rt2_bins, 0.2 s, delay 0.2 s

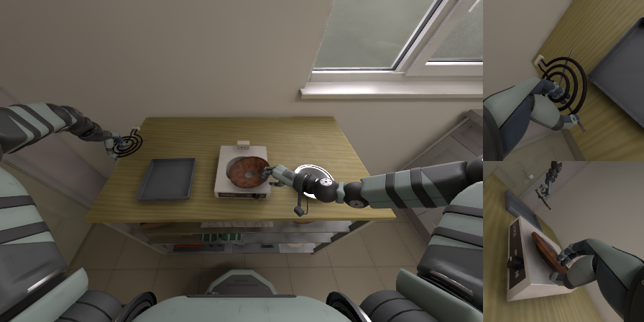R 464 -100 97, 34 40 -86, 53 67 52, 23, tips 13 22 104, 20 57 105, 5 57 105, -8 34 56. L 557 481 140, -27 -1 -96, -96 -6 27, 32, tips 12 -16 104, 20 -60 106, 5 -60 105, -8 -34 54. Base. Head 0 50. Camera 132 1 608, 64 0 -77, 0 -100 0

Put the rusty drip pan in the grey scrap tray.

0 131 132 125 142 115 127 183 128 128 128 128 128 128 128 128 128 128 128 128 128 128 128 128 128 128 163 128 128 128 128 128 128 128 128 128 128 128 128 128 128 128 128 128
